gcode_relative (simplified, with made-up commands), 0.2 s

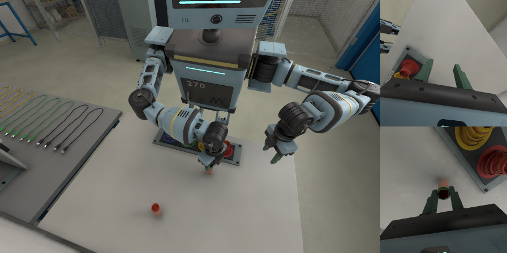R 442 115 75, -1 0 -100, -87 49 1, 28. L 367 330 153, 1 -1 -100, 87 49 0, 51. Base. Camera 801 143 727, -62 -20 -75, -31 95 0

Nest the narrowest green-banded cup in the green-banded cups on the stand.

T1 G91 G1 X-15.0 Y-16.8 Z20.1 A0.0 B0.0 C0.0 S18.3
